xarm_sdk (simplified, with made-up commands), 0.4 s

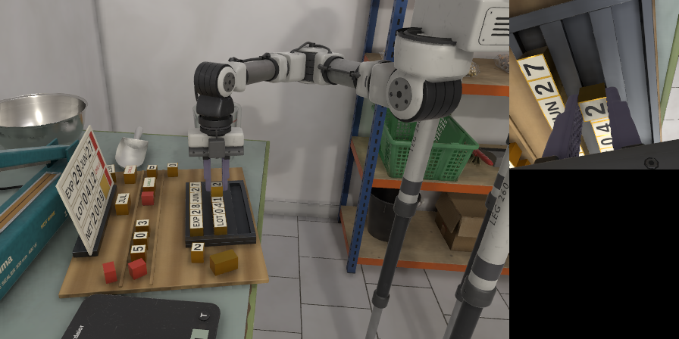R 625 -68 68, 0 10 -100, -100 1 0, 24. Base. Camera 669 707 521, -14 -87 -47, -99 14 3
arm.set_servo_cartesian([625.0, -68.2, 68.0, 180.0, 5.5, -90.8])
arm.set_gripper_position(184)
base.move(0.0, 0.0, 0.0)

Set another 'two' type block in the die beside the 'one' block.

arm.set_servo_cartesian([624.3, -65.4, 46.5, 180.0, 5.4, -91.1])
arm.set_gripper_position(269)
base.move(0.1, 0.0, 0.0)
